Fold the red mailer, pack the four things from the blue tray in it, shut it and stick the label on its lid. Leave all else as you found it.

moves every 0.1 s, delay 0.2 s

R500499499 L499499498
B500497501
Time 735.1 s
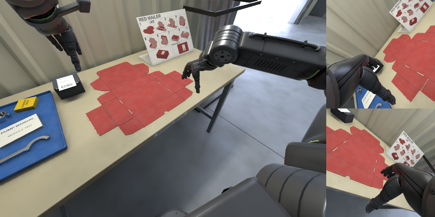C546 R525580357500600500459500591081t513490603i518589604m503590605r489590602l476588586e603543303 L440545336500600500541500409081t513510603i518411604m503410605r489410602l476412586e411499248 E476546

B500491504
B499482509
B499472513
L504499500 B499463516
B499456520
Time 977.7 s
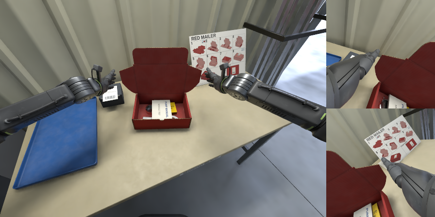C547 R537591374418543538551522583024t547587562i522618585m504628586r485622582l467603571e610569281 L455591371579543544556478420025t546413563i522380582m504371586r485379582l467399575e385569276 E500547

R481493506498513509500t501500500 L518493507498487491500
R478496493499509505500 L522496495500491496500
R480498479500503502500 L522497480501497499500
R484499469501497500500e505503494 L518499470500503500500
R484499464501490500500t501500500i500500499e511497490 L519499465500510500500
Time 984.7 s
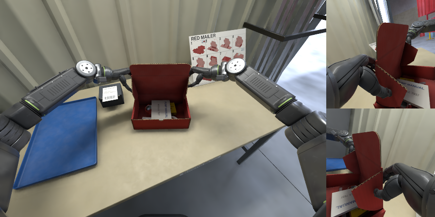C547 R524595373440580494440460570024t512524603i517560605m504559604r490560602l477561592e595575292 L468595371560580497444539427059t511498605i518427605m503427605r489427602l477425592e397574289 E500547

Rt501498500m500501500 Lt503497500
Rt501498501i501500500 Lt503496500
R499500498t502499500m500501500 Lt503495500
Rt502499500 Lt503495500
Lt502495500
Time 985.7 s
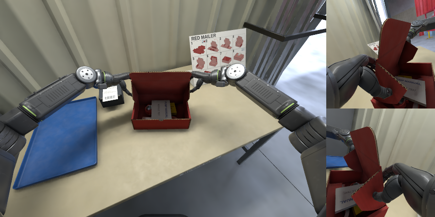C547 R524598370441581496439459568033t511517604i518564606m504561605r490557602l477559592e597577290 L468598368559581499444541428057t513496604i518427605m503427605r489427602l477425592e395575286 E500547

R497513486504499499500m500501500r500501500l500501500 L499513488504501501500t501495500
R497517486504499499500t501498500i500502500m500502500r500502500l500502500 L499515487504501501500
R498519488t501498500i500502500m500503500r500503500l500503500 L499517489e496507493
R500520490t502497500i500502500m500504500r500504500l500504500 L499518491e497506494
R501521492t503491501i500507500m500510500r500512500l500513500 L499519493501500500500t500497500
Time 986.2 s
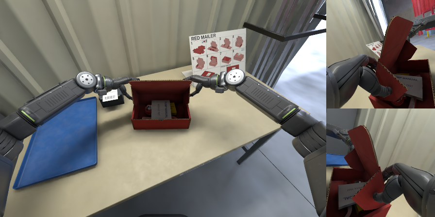C547 R524602366442581499439457566037t509515604i518567606m504562605r490558602l476560592e599579287 L468602365558581502442543431055t513494604i518427605m503427605r489427602l477425592e393577283 E500547

R501521494500500500500t504488501i500508499m500512500r500513500l501513500 L500520494
R500517496t505489500i500507499m500511499r500511500 L500515496
R500509498t503495500 L500509497t500498500
Rt500501500i500499500m500499500l500501500 Lt500499500i500502500
R501500499t499503500l500501500 Li500503500m501501500
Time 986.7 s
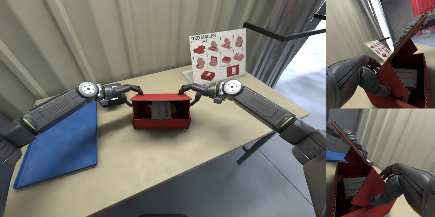C547 R524610363442581500438456565061t512503604i518576605m504576605r490572602l477575592e600583285 L468610362558581503442544432055t513493604i518425605m503426605r489427602l477425592e392581281 E500547

Ri500497500 Li500504500
Ri500497500m500498500
Ri500497500 Lt500499500m500502500
Ri500497500 Li499504500
R502499498 Lt500500501
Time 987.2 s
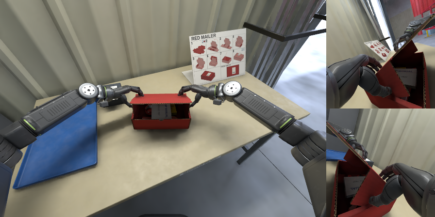C547 R524611363442581500438456565059t513504604i518576605m504575605r489574602l477576591e600584284 L467611362558581503442544432055t513494604i518425605m504426605r489427602l477425592e392581281 E500547

Ri499497501 Li499505501
Lt501499501
hold
Ri500497500 Li500504500
hold
R502497499t500497500i500501500m500503500r500504500l500503499e501495502 Lt501498499
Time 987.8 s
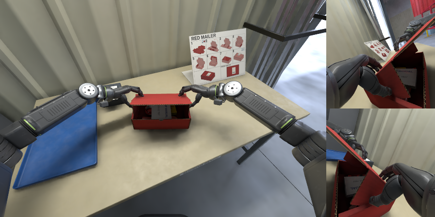C547 R524611363442581500438456565057t513504604i517574606m504574605r489574602l477576591e600584284 L468611362558581503442544432055t512495605i517427606m504427605r489427602l477425592e392581281 E500547

R507486499499500499500t500491500i500508500m500509500r500510500l500508497
R513474497499501498500t500486499i500514499m500514500r500514500l500508497
R513464491501503497500t500488499i500512499m500512500l499509495 Lm499500500
R511459484504505497500i500507499r500507499 Li500503499
R507454477508507497500
R503453473510510497500i500501500 Lt502499500
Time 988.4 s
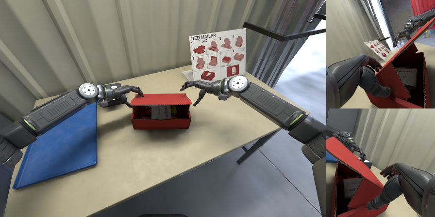C547 R528604362444583500438458566081t513492604i517587605m504587605r489587603l477584588e604578283 L468611362558581503442544432055t512494604i518427606m504427605r489427602l477425592e392581280 E500547

R496458475512513496500
R488465480512515495500
R481472486512516495500 Lm501500500
R478475491513518494500 Li499503501
R477476494514519495500
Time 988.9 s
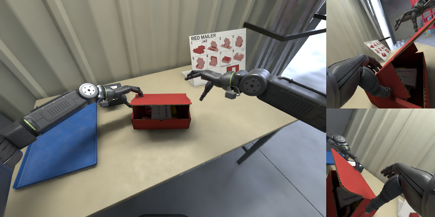C547 R528585353452584523447451569081t513489603i517589604m504589605r489590602l476588585e615565275 L467611362558581503442544432055t512495604i518427605m503427605r489427602l477425592e392581281 E500547

R476477495514520495500
R472481496512517496500
R467487496509513497500e469511532 Lt501498501
R460494497505507499500e464509533 Li500503500
R455500498503503500500e461509532
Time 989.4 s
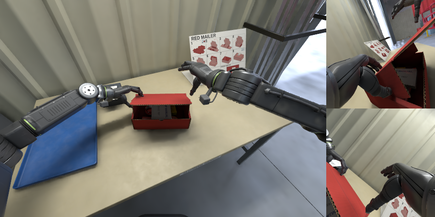C547 R518574351469580551463441571081t513489603i517589604m504589605r489590602l476588585e608569282 L467611362558581503442544432055t513495604i517427605m504427605r489427602l477425592e392581281 E500547

R453503498
R456504498501500500500
R471502498 L501500499t501499500
hold
hold
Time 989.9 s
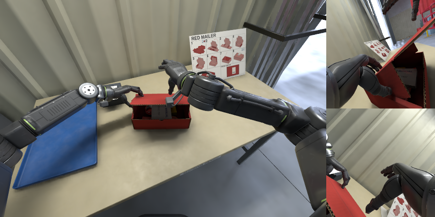C547 R499574350473578557467437571081t513489603i518589604m504589605r489590602l476588585e591573296 L468611362558581503442544432055t513494605i517427605m504427605r489427602l477425592e392581281 E500547

R501499499 Li500503500
hold
R500501499 Lt501503499i500498500m500496500r500495500l500497499
R499510496 Lt501510499i500491500m500490500r500490500l500493497
R498519493499500499500 Lt501518498i500486500m500485500r500488500l500489495
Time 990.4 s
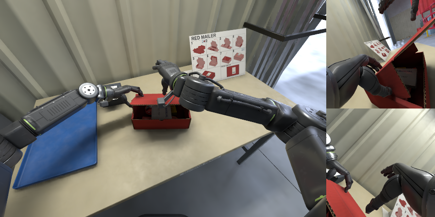C547 R495574350473578557467437570081t513489603i517589604m504589605r489590602l476588585e588573298 L468611362558581503442544432055t513494605i518427605m504427605r489427602l477425592e392581281 E500547

R498524492498500499500 Lt500515498i500486498m500488500r500488500
R497525491497500499500 L500499500t499507499i500491498m500493500
R495525489497500499500e496511498 L496497503i500496499l500497498
R492526488497500498500e494510499 L492496507i500500501
R491526488497500498500 L490495509
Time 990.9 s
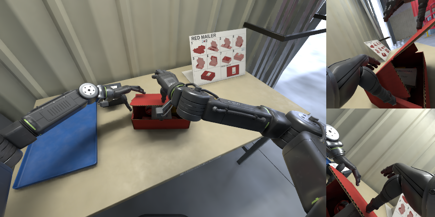C547 R494583347474580555466440572081t512490603i517589604m504589605r489590602l476588585e587578296 L467611362558581503442544432081t513512603i518409604m504411605r489411603l477414587e392581281 E500547

R491526487496500498500t502499500 L489494510
R491525487497500499500 L489495510
R491524488497500499500 L490495511500500502500
R491521491 L494499514500500508500
R492518494t502498499 L499504517501500514500
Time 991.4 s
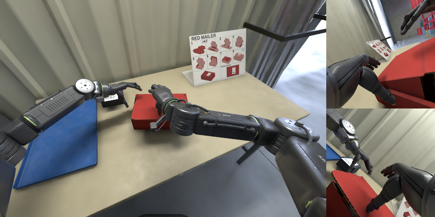C547 R490595342476583551464444575081t512490603i517589604m504589605r489590602l476588585e584584296 L463610366558581503442544432081t513511603i518411604m504411605r489410603l477415587e394581282 E500547

R492516496499500500500 L502506519502500519500
R492514498 L503507520502501520500
R493514498e493505501 L503506520502501521500
R493514497500500500500 L504506520502501521500
R492514497 L504506519502500521500e525481523
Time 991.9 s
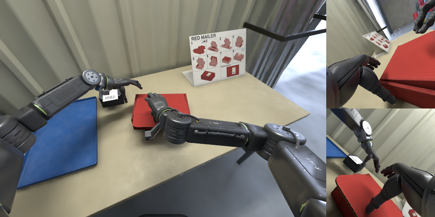C547 R486604340477584549464446576081t513488602i517589604m504589605r489590602l476588585e580589295 L461612375538593503432530433081t513511603i518411604m504411605r489410603l477415587e399576290 E500547

R492514497t502501501 L504507518502500519500
R492514497500500500500 L503512512502500515500
R493514497 L503519506502500511500
R496514498502500501500t501501500 L502525500
R499515497504500502500 L501528495
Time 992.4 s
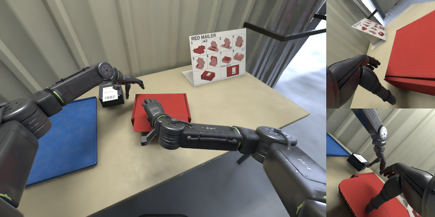C547 R482610339477584548464446576081t514489603i517589604m504589605r489590602l476588585e577592294 L462617383510599505426511434081t513511603i518411604m504411605r489410603l477415587e409569298 E500547

R501516497505500502500 L500523491
R501517497505500502500t501500500 L500515490
R502519499507500504500 L500508493
R502520499510500505500 L501503496
R503520498513500506500t502496499e504518483
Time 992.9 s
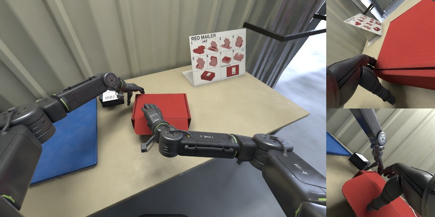C547 R481616338475581553465442573081t512493604i518589604m504589605r489590602l476588585e576597292 L462627381507600506425509434081t513511603i518411604m504411605r489410603l477415587e410573298 E500547

R503520497515500507500e503519482
R503519498516500508500
R504519499515500507500t500499500
R503513499510500504500t499499500 Li501502501
Rt498503501
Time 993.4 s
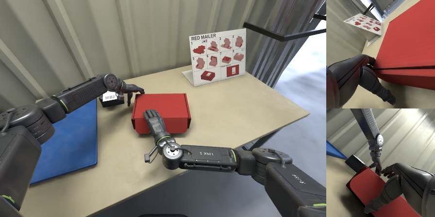C547 R482624338468566567472425560081t515488602i518589604m504589605r489590602l476588585e578605284 L462627381507600506426509434081t513511603i517410603m504411605r489410603l477415587e410574298 E500547

Rt497504501
Rt497505501
Rt497505501 Li501504501
Li502505501
R501499501t498504501 Li502505501
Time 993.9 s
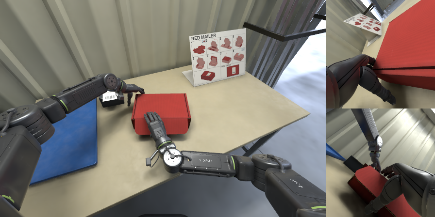C547 R483626338466561571474421555081t514488602i518589604m504589605r489590602l476588585e578608281 L462627381507600506426509434081t513511603i517410604m504411605r489410603l477415587e410574298 E500547

Rt499502501 Li501505501
Li501505502
Li501506502
Rt500503500 Li501507502
Li501508502
Li501508502
Rt500502501 Li501507502
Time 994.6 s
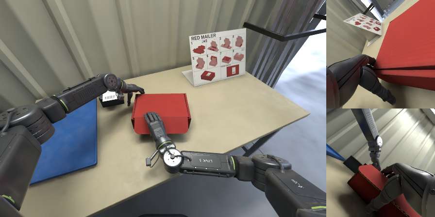C547 R483626338466561572474421555081t512491603i518590604m504590605r489590602l476588585e578608281 L462627381507600506426509434081t513511603i518416605m504411605r489410603l477415587e410574298 E500547

R500494503t500502501 L500500498
R500486506501500501500
R500479510t500504501
R500477513t500504501i500498501m499499501 Li501505501
R500476514499500499500e501485514
R500476514498500499500t500502500e500484515 Li501504501
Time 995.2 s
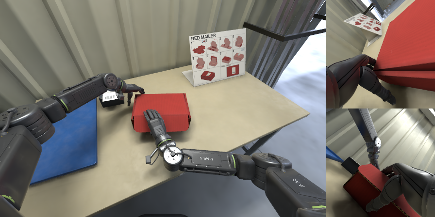C547 R482622339466560572474420555081t513491603i518590604m504590605r489590602l476588585e578607282 L462627381507600506426509433081t513511603i517418606m504411605r489410603l477414587e410573298 E500547

R500475513497500498500e500483515
R499475512497500498500i500496502e499484514 Li502503501
R499479516493500496500i500495502m501500500e497481517
R497485523488500494500e494475522 Li503504501
R496493528482500491500t498501500i501493502e491470526
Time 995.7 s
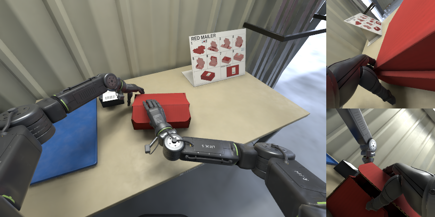C547 R482612344467563571473422557081t514493603i518592603m503589606r489590602l476588585e578601288 L462627381507600506426509433081t513511603i516417606m504411605r489410603l477414587e410574298 E500547

R495502531478500489500i501491503e487467527 Li504505501
R496507526480500490500i501486506m500499500
R497510519486500493500i502480508m500496500
R497514513t497502501i502477510m500494501r500499501l500503499 Li508510503m501501500
Ri502472511m500493501l501499501 Li510512504
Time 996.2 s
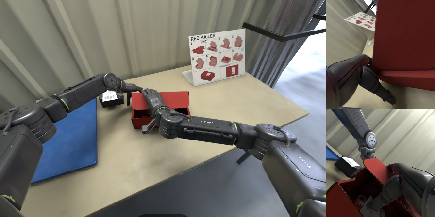C547 R481606353473578556467438571081t515493603i516603597m503594605r489591601l476589585e575590298 L461627383507600505427508432081t513511603i511412604m502409605r489410603l477414587e410574299 E500547

Ri502470511m500492501r500498501 Li510514504
Rt496505501i503470511m500491501l501496503 Li511514504
Rm500491502l501495503 Li512514504
Ri503473510m500490502l501496502 Li512514504
Rt495507502i503475509l501494504 Li513514504
Ri503475509m500489502
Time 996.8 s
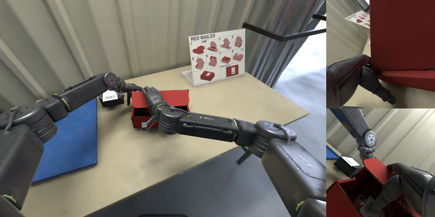C547 R481605354474579556467439572081t514488602i517601598m503593604r489590602l476591584e575589299 L461627383507600505428508431081t513511603i512412603m502410605r489410603l477413586e411574300 E500547

Rl501493504 Li513514504
Rt494508502i504475509m500488502r500498500 Li514515504
R498512503495499497500l501493504
R499505493500499500500m501487502l501493504 Li514515504
R499499485503499501500 L503502495i514515503
R499494480503499501500m501488502r500501500l501494503 Li511512502
R500491477502499500500t495506501m501489501e503500498 Li509508501
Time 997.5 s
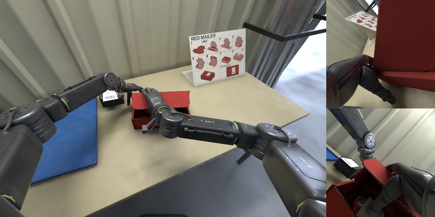C547 R482604351472576559468435569081t513489602i518598600m503590605r489589602l476588586e576590297 L461627382507600505428509431081t513511603i520417605m503410605r489410603l477413586e411573299 E500547

R500490474501499500500m501492500l500501499e503498499 L503501496i505507501
R500482474t499503501m500496500l499505498e502494502 Li501505501
R500472475t501501500m500504499l499507496e499490506 Li499501500
R500463478498499499500t504497500i499499500m499509499e497485510 Li494489499
R500458482t504496500i497510498m500509499l499504498e495481512 Li492485497
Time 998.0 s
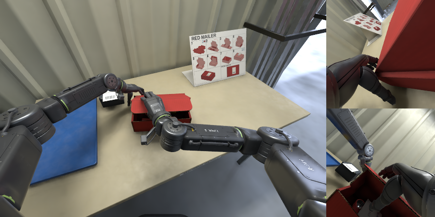C547 R482599340471573562469432566071t508494603i521577607m504580606r489590602l477583589e578592294 L462628381507600506426509434080t513511603i529427607m503410605r489410603l477413586e410574298 E500547

R500456491497500498500t503496500i497512497e493475515 L500499500i493487497
R500454501497500498500i498510497 Li494494498
R500456514497500498500t501499500m500501500
R500460523497500499500
R500472521
